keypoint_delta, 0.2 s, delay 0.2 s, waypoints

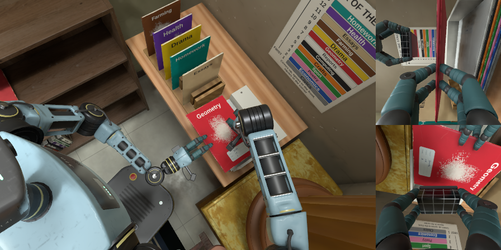R 212 700 214, 18 96 20, -75 0 66, 67, tips 19 -41 132, 19 42 132, -19 42 132, -19 -41 132. L 94 803 192, 83 0 56, 0 100 1, 0, tips 19 8 130, 19 -8 131, -19 -9 131, -19 7 130. Base. Camera 1724, 3 95 31, 100 -3 0

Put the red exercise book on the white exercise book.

R499499501489501508513501490t500518499i499469494m499469495r499531494 L505499503500505499500496500t500481491i500532478m500532478r500470480 B500500500
